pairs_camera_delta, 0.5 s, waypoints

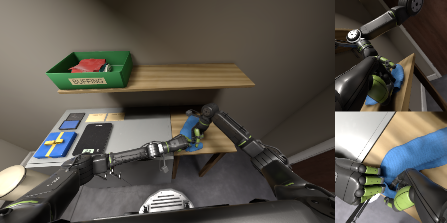R 158 189 644, -11 99 -6, -16 4 99, 12, tips 14 28 124, 15 66 125, 7 43 74, -10 41 65, -22 40 58. L 128 203 651, 65 31 70, -69 63 36, 0, tips 21 -44 80, 17 -49 125, 6 -43 74, -10 -40 66, -22 -38 60. Base. Camera 1440, 0 -67 -75

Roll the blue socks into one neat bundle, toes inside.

R: position x=+0 y=+0 z=-3 rotation rx=-0.1 ry=+0.0 rz=+0.0 grip=+4 thumb thumb_x=+1 thumb_y=-3 thumb_z=+1 index index_x=+0 index_y=+3 index_z=+0 middle middle_x=+0 middle_y=+0 middle_z=+0 ring ring_x=+0 ring_y=-1 ring_z=+0 little little_x=+1 little_y=-1 little_z=+1 | L: position x=+0 y=+0 z=+0 rotation rx=+0.0 ry=-0.8 rz=+0.0 thumb thumb_x=+0 thumb_y=-1 thumb_z=+1 index index_x=+1 index_y=+4 index_z=-1 middle middle_x=+0 middle_y=+0 middle_z=+0 ring ring_x=+0 ring_y=+0 ring_z=+0 little little_x=+0 little_y=+0 little_z=+0 | base forward=+0 left=+0 turn_left=+0.0
